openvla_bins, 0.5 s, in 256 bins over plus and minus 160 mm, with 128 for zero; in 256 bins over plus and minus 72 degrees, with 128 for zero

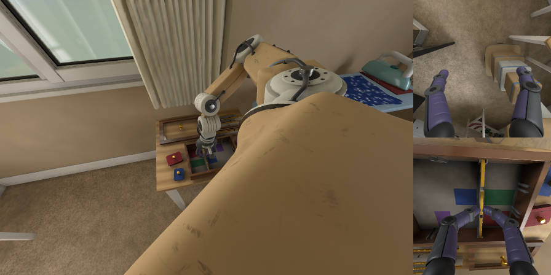R -8 89 689, -7 59 80, -97 15 -20, 2, tips 0 -11 146, 0 8 147. L -420 322 178, 0 59 81, 53 -68 50, 126, tips 0 75 146, 0 -74 147. Base. Head -58 54. Camera 655, 0 -59 -81

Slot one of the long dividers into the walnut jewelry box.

131 105 104 128 132 134 39 128 122 128 128 135 128 128 128 128 128 128 128 255 128 128 128 128 128 128 128 128 128 128 128
